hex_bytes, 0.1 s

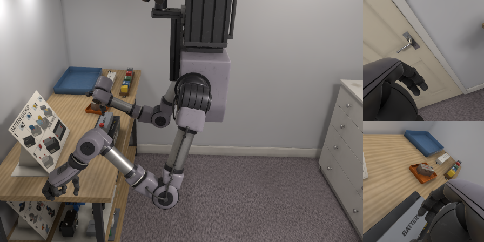R -385 891 1638, 0 100 -1, -23 1 97, 39, tips 15 20 124, 23 74 126, 5 73 125, -11 40 66, -27 38 59. L -368 817 904, 1 100 0, 96 -1 27, 60, tips 15 -9 124, 24 -84 125, 5 -84 125, -11 -40 66, -27 -37 59. Base. Camera 1099, 2 50 87, 100 -4 0

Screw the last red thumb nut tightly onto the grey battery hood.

76792E8228077FB6A696C8008008008008008008008008008008008008008008008008008008008008005FC800800800800800800800800800800800800800800800800800800
